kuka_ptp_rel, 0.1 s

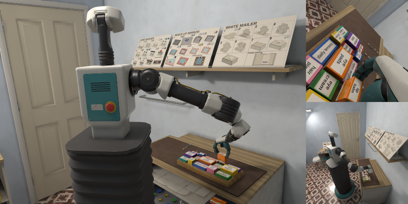R joints -19 69 80 116 -49 -87, 322 -526 114, 13 -3 -99, 62 78 6, 46, tips 15 15 124, 24 76 125, 7 76 125, -10 41 58, -22 41 53. Torso joints 460. Base. Camera -900 -364 699, 96 18 -21, 17 -98 -6

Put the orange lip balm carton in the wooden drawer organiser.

PTP_REL {A1 0.40, A2 -0.51, A3 -0.36, A4 -0.51, A5 -0.34, A6 -0.10}
GRIP(31.0)
